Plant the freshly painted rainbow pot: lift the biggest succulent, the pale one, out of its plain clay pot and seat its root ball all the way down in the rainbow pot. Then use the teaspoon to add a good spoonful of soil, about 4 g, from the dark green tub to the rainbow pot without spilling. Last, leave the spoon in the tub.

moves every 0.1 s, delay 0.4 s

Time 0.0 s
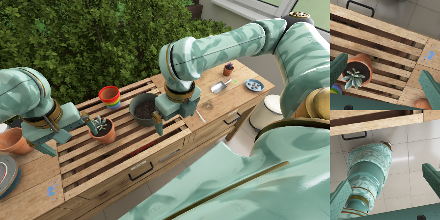C553 R508599313501600500581500558110e574544342 L433604300501600500419501442110e388555243

hold
R500501500e500495501 L500501500
R499506500e498495502 L500506500e497494502
R499513501499500499500e498505502 L500512500e495493503
R499519501e498516502 L500517500e495499503
R499524501e498523502 L500522500e496506503
R499526501499500499500e498524502 L500523500e496509503
R500523501e498521503 L500520499e496509503
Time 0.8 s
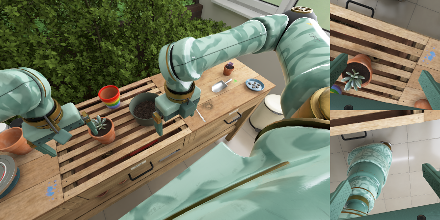C553 R508599313501600499581500558110e574541343 L434604300501600500419501442110e387553243

R500523500499500499500e499523503 L500520499e496512503
R499522500e499522503 L500519500e497513503
R499518501499500500500e498518503 L500515500e497510503
R500520501498500499500e498520503 L500517499e496512504
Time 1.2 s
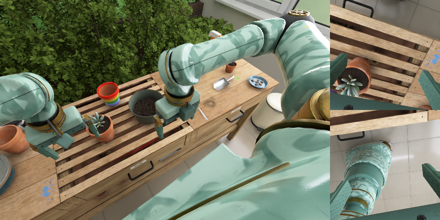C553 R509602312502600498581500558110e574542342 L435606298501600500419501442110e387547243

R500523501e498523504 L500520500e496514504
R499525501499500499500e497525504 L500521501e497515505
R499524501499500499500e497524504 L500520500e497514504
R499522501499500499500e497522504 L501518499500500499500e497513504
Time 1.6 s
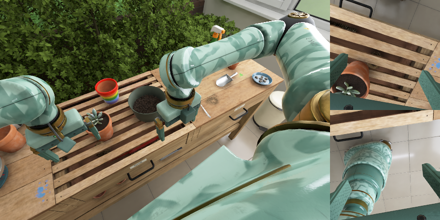C553 R510603310504600495581500558110e574544342 L436605296501600500419500442110e386544243

R499522500498500499500e497521504 L501518499e497513504
R499521500e498520504 L500518500e497513505
R500522501499500499500e498522504 L500518500e497513505
R500521501499500499500e497522504 L501518499e497512506
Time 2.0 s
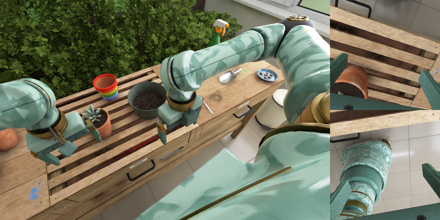C553 R511605309505600494581500558110e575545341 L438606294501600500419501442110e387541242

R499522501498500499500e497522505 L500518500e497512506
R499524501498500499500e497524505 L500518500e497512506
R499523501498500499500e497523505 L500517499e497510506
R500516501499500499500e497519506 L500512499e497506506
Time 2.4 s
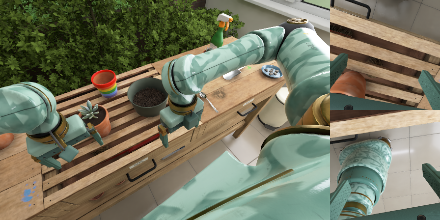C553 R513606307506599492581500558110e576546340 L440606291501600500419501442110e387538241

R500509500e498512504 L501506499e499500505
Le501495502
hold
hold
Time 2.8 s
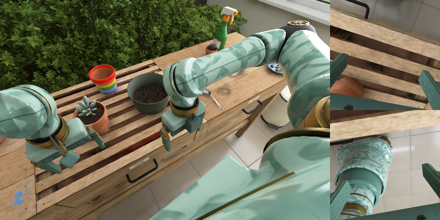C553 R515606304508599489581500558110e576547339 L442603288501600500419501442110e388533241

L500501500500500500500
R500500500
R499498500500499500500 L500500500501499500500
R495495502500497502500 L498499500501497498500
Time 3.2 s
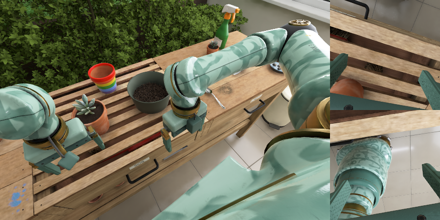C553 R515606304508599489581500558110e576547339 L442603288501600500419501442110e388531241

R488490505499494504500 L495497501502494496500
R479483509499489507500 L492496503504490493500
R470478512500485510500 L489494504505487490500
R463474515501481512500 L486492505506483487500
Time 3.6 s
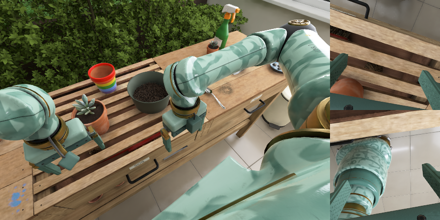C553 R514606304508599489581500559110e576547339 L442603288501600501419502441110e388531241

R459473517501479513494 L484491506506481485500
R458475517502478513500 L483491506506481484500
R458478518503478514500 L483491507505481483500
R458481518504479514500 L484491506503481482500
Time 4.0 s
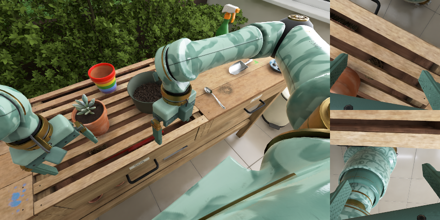C553 R502596309496599489564511576110e571545341 L437600290516598510435518426110e381534230

R458484518505479514500 L484490506502481482500
R458488518506479515500e479517501 L484489507502482481500
R458492518506479515500 L484489506501483480500
R458495518507480514500 L483489506500484480500
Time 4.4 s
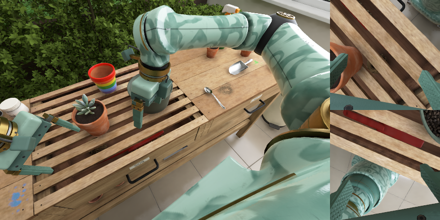C553 R485587316482598488537518591104e565545343 L431597292533592522461535415110e377538219

R460497517508481514500 L483489506499485480500
R466500514508484512500 L484490506498486479500
R473501511507488510500 L484489506498486478500
R481501508505491507500 L483488506497487477500
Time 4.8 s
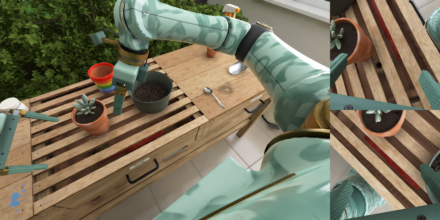C553 R467582324466593487502515599104e555550343 L424591295551579535497542409110e375542208

R490502505503495504500 L483488505496489478500
R496501502 L483488506496490477500e503517496
L485489506496490477500e504523498
L488494507495492479500e505525501
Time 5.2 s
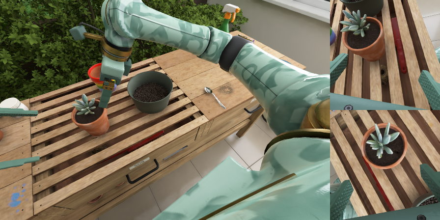C553 R452582330453587487477502597104e546558341 L415586298567558546533533411110e374547200

L494502509496494482500e507527506
L503512512497495486500e509529509
L513523515498497491500e512531513
L522533518e517537517
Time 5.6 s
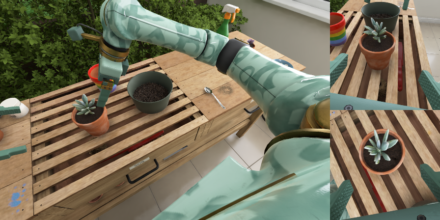C553 R451582330452587487475501597104e545558341 L408582301576538553553512416110e376556200

L526538519e521539517
L524536516e519531516
L520529513
L514519509
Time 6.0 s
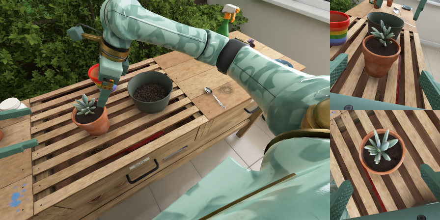C553 R451582330452587487476501597104e545559341 L411589307578528555557500418110e379566204

L509511505
hold
L501501500
L500500499
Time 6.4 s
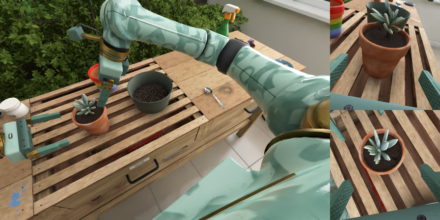C553 R451582330452587487476501597104e545559341 L421603314579528555558500418110e387579211

hold
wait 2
R500499499
L500499499
hold
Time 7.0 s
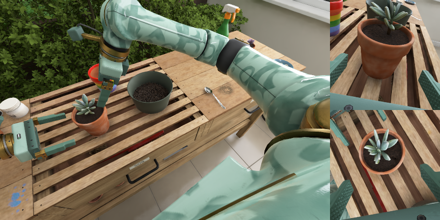C553 R451582330452587487476501597104e545559341 L422605315578528556558501418110e388581212

hold
R497500499 L502501502
R492501498 L505503504
R484504496 L508506507
R477507494 L511508510
R474510494 L515509513
R474513494 L518509514
R479517494 L518508514
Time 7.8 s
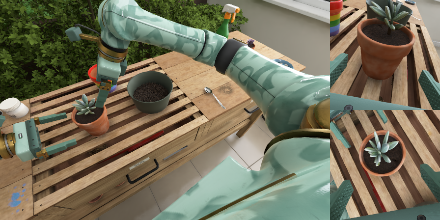C553 R449582330452587487476501597104e543559341 L423606315578528556558501418110e389581213

R483519495 L518506513
R487519496e489515491 L516505511
R490517497 L513504508
R493513498 L510503506
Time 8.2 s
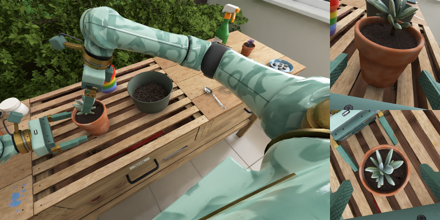C553 R438587328452587487475501597104e533561339 L429610321578528555558501418110e393584218

R496508498 L506502504
R498503499
L501499500
hold
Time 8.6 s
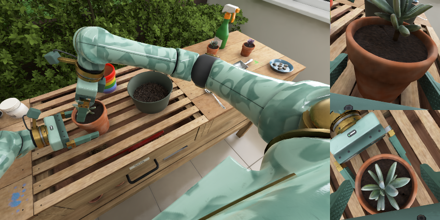C553 R432596326452587487475501597104e528567335 L436613326578528556558501418110e397586224

R501499500500500500493 L500499499500500500493
hold
R500499500500500500493 L500500500500500500493
hold
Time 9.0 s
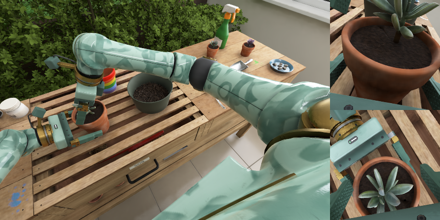C553 R431598326452587487475501597104e527568334 L437613327578528556558501418110e397586225

R500500499500500500493 L501499500500500500493
hold
R501499499500500501493 L501499499500500500493
hold
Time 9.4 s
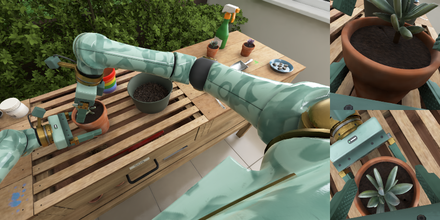C553 R431598326452587487476501597090e527568334 L437613327578528556558501418096e397586225

R501500500501500500493
R500500500 L500499500500500499504
R500499500500500500493
hold
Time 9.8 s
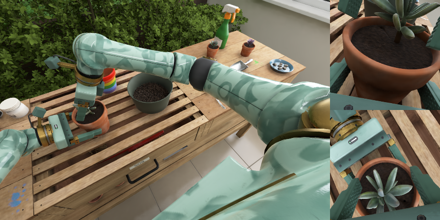C553 R431598326452587487475501597076e527568334 L437613327578528556558500418093e397586224

hold
L500499499
R501499499500500500493
R501499499500500500504
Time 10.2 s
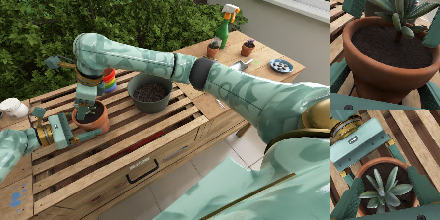C553 R431598326452587488475500597067e527568334 L437613327578528556558500418093e397586225

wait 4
R500498500
R500497500
R501494500
R501490499
R501487499
R500486499 L501500499
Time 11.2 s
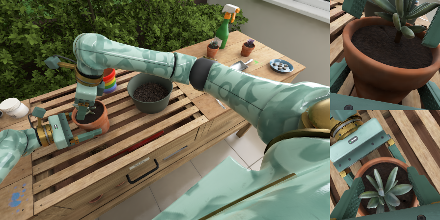C553 R431598326452587488475500597067e527568334 L437613327578528556558500418093e397586224

R500486499
R501484499
R502483499
R501484499
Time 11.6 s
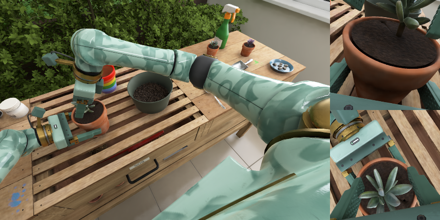C553 R431595326452587488475500597067e527566335 L437613327578527556558500418093e397586224

R501484500
R501481500
R501476500
R500470500
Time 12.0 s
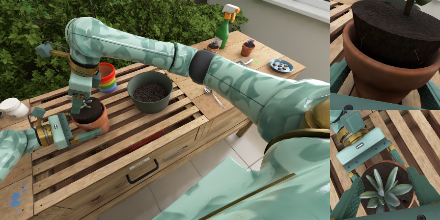C553 R431589326452587488476500597067e526563336 L437613327578528556558500418093e397586224

R500467502500501500500
R500469507500502500500
R500475516500505500500
R499483525500508500500
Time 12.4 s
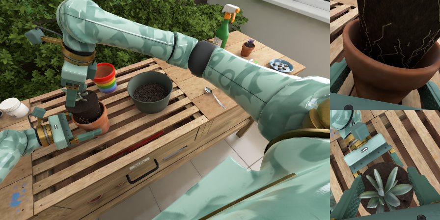C553 R431580326452587487476500597067e526558337 L437613327578528556558500418093e397586224

R499490535500511500500
R498495542500513501500
R498498545500514501500
R499498545500515500500
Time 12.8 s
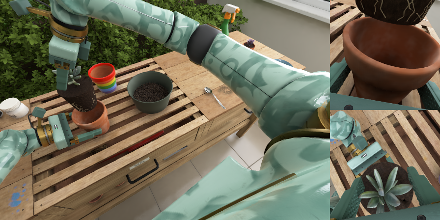C553 R430568333451587491483501599067e524548339 L437613327578528556558500418093e397586224

R499498546501515500500
R499499546501516500500
R499499545500517500500
R499498544500517500500
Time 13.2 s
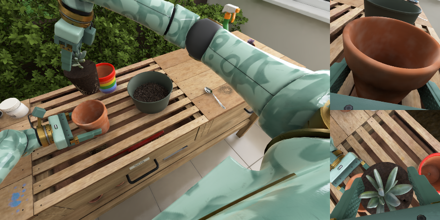C553 R429567352450587501503501600067e523545339 L437613327578528556558500418093e397586224

R499499540501516500500
R499498533501513500500
R500498523500509500500
R500498513500506500500
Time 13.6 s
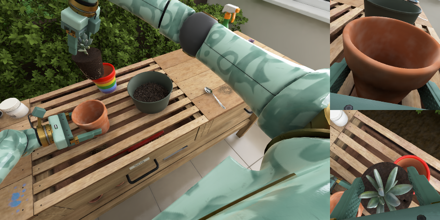C553 R428567370452587511524501597067e519542337 L437613327578528556558500418093e397586224

R500499506501503500500
hold
R501498499
hold
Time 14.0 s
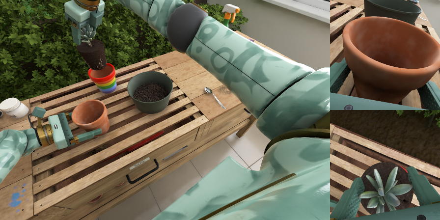C553 R428567383455587519540501591067e512537334 L437613327578528556558500418093e397586224

hold
R501501498 L500499499501500500518
R501505497
R502511497 L498498497500500500500
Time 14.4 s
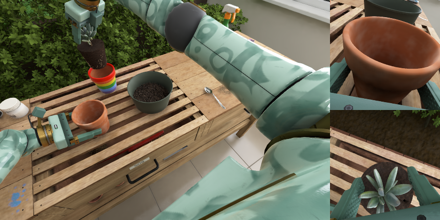C553 R428567384455587521542500591067e511537333 L437613327578528556558500418093e397586224

R502517497 L494497495
R501525497 L488495491
R500528498 L483493486
R501527499 L478488483
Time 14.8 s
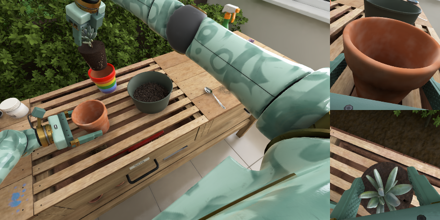C553 R428569383455587521542500591067e512538334 L437613327578527556558501418110e397586224

R501525499 L473483480
R501521499 L468480477
R501517499 L465479474e486491477
R501513499 L464481473e489493478
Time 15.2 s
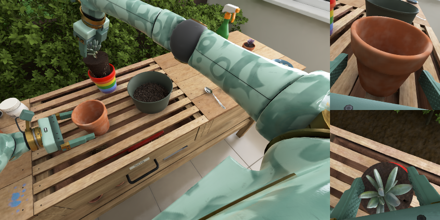C553 R428581383455587521542500591067e514545335 L431611322578528556558500419110e395585221

R501511498 L466487475e494497482
R501510499 L473492480e498499487
R501511499 L482497486e500502493
R500512499 L490499493e501502497
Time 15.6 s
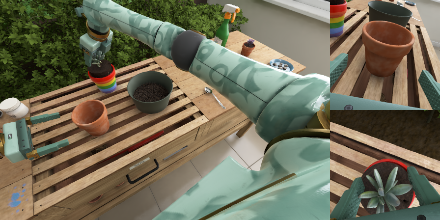C553 R428590383455587521542500591067e515550334 L416602312578528556558501419110e388580211

R500512499
R501510499
R501508499
R501510499
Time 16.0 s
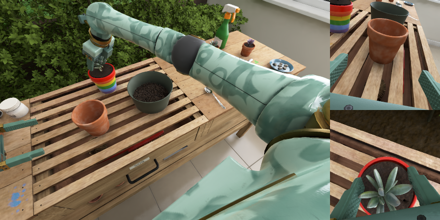C553 R428595383455587521542500591067e515553334 L406600304578528556558501419110e386580205

R501511500
L500500500
hold
hold
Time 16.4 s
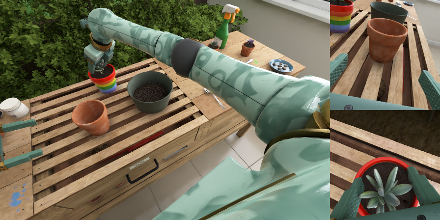C552 R428598383454586521542500591067e514554334 L405600305578527556558501418110e386580206

L500500501
R502510500
hold
L500500502
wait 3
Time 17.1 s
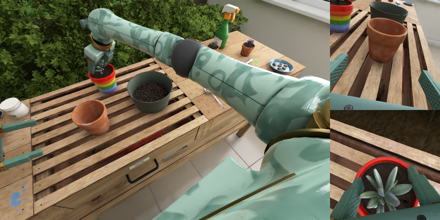C552 R428598383454586521542500591067e514555334 L405600304578527556558501418110e386580205

R501506500
R501502500499500499537
R500501500
R500500500
hold
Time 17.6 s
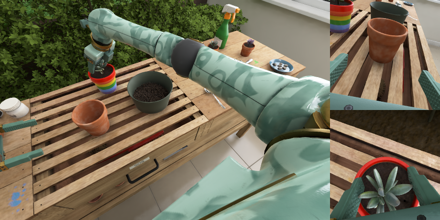C553 R428598383454586521542500591067e514555334 L405600305578527556558501418110e386580206

hold
R502496499 L500500500
R505492498
R508485496
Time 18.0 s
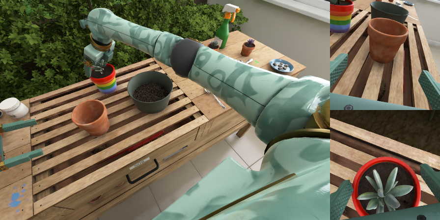C553 R428598382455587520542500591104e514554333 L405600305578527556558501418110e387580205

R511479494
R517473493500501500500
R522472492
R531476490500502500500e535494513
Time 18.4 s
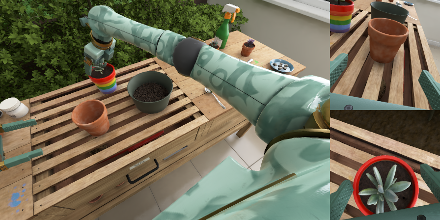C553 R430595382455587520542500591104e517554335 L405600305578527556558501418110e387580205

R538483488499504500500
R547491487499506499500
R553498486499507499500
R557503485499508499500
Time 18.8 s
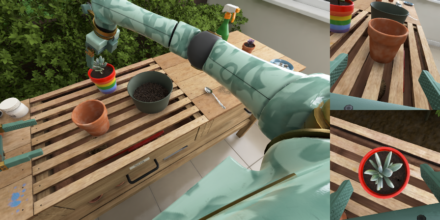C553 R437585379455587521543500590104e525553338 L405600305578527556558501418110e387580205

R558505485498509499500
R557507486498508499500
R557508485499508499493
R556509485499508499500
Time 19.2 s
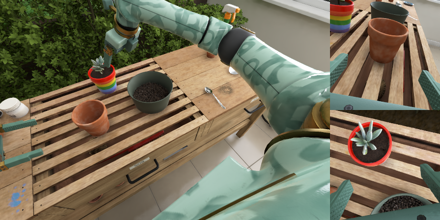C553 R458582373458587525551500586104e546552343 L405600305578527556558501418110e387580205

R554510486499508499493
R554512486499508499500
R554513487499508499493
R553513487500508499500
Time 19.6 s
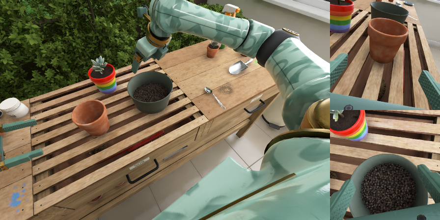C553 R486585366462587530563500578097e576552338 L405600305578527556558501418110e386580205

R553514487500508499493
R553515486500508500500
R554517486500507500493
R554518486500507500500
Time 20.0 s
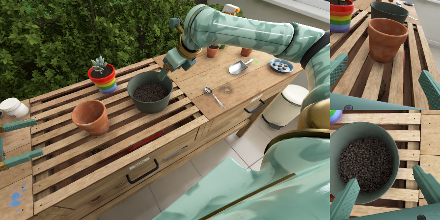C553 R506590361466588534571500570083e593548331 L405600305578527556558501418110e387580205

R553518487500508500493
R552519487500508500500e520472460
R551520487501507500493
R546519488501506500500
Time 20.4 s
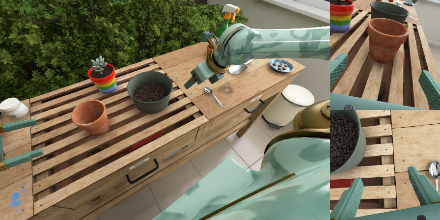C553 R529597356470588538579500562069e611537315 L405600305578527556558501418110e386580205

R539516490500506500493
R527511493500504500500
R517507496500503500493
R508503498
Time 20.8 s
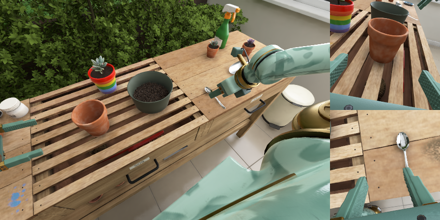C553 R554606349475587542586500552055e622522294 L405600305578527556558501418110e386580205

R503501499500500500493
hold
R500500500500500500496
hold
